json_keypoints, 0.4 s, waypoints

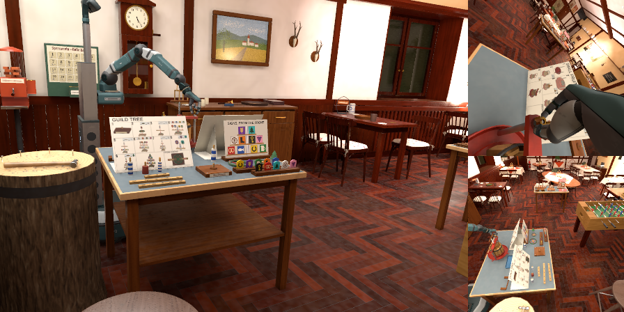R 505 -550 1018, -11 -13 -99, 78 -63 0, 8, tips 16 31 125, 15 64 126, 7 44 67. Base. Camera -415 -2667 1311, 49 84 -25, 87 -49 5
{"arm": {"points": [517.5, -534.6, 1136.2, 493.8, -541.2, 1017.9, 515.8, -559.0, 1017.9], "thumb": [15.7, 30.7, 124.6], "index": [15.5, 63.6, 126.2], "middle": [6.6, 44.2, 66.8]}, "base": [0.0, 0.0, 0.000]}

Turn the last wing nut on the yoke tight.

{"arm": {"points": [517.6, -534.5, 1137.2, 488.8, -537.0, 1018.9, 520.9, -563.8, 1019.0], "thumb": [15.4, 21.1, 124.7], "index": [15.4, 72.5, 125.3], "middle": [6.6, 43.2, 73.5]}, "base": [0.1, 0.0, 0.000]}
